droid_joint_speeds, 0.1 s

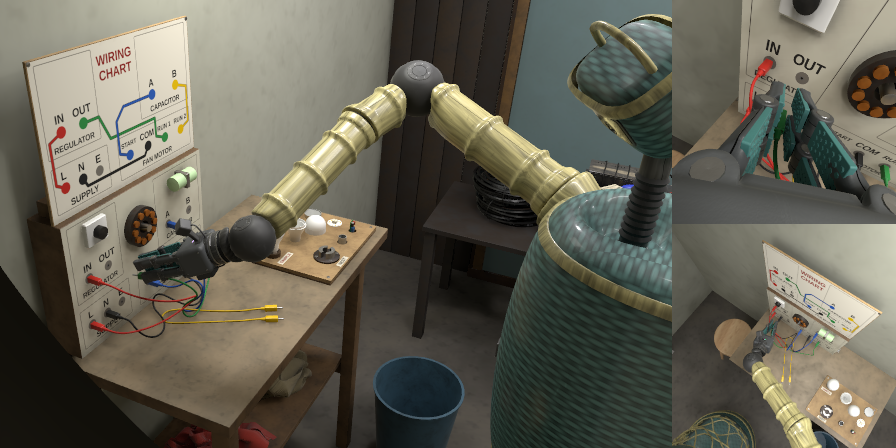R joints 112 16 60 105 28 52 105, 862 152 191, 85 32 -41, 35 -94 1, 11. Torso joints 569. Camera 15 937 907, 43 -77 -48, -86 -51 5

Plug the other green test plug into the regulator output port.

[-0.08, -0.21, 0.03, -0.28, 0.17, 0.42, 0.15, 1.00, 0.000]
